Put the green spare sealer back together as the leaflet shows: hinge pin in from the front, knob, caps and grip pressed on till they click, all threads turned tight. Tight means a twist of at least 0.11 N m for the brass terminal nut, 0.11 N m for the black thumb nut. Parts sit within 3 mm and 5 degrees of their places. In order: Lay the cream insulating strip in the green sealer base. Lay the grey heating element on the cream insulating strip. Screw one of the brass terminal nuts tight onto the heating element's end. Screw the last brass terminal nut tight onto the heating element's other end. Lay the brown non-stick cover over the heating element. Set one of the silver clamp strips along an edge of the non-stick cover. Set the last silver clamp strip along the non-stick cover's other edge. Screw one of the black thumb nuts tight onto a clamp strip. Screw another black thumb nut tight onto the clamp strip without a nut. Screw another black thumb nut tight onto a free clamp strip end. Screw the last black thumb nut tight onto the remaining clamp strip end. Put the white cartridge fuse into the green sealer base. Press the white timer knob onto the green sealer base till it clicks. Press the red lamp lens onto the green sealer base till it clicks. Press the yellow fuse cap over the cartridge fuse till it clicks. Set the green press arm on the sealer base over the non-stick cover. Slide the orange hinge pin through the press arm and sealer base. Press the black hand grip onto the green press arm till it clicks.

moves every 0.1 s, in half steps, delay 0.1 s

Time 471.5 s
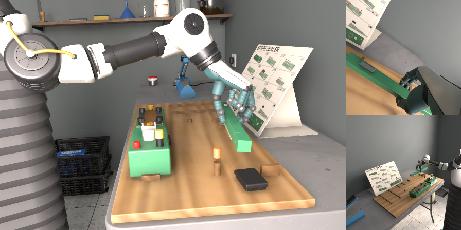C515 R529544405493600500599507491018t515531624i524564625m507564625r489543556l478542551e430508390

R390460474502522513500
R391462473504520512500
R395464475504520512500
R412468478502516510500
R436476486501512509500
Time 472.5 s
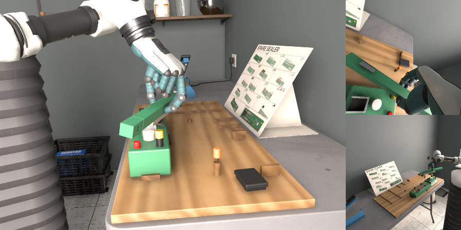C515 R493532396481598507592520467018t515531624i524564625m507564625r489543556l478542551e413494354

R498496501
B500500501
B498503509
B494507523
B489512539
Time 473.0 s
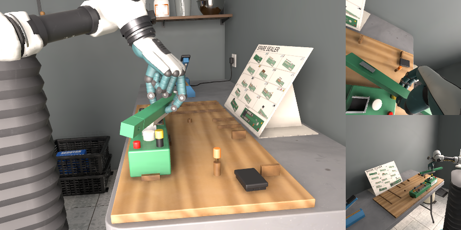C515 R493533397481598507593520468018t515531624i524564625m507564625r489543556l478542551e414494355

B486516553
B484518562
B482519567
B481520569
B483519564
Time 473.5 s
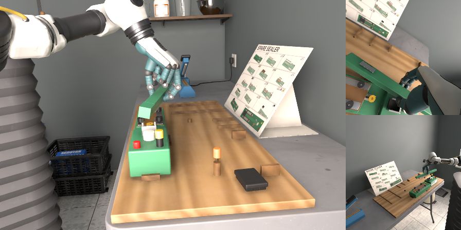C515 R490532428480598503597520487018t515531624i524564625m507564625r489543556l478542551e421494370

B485516556
B489512543
B493508527
B497504511
Rt504526490i497486495
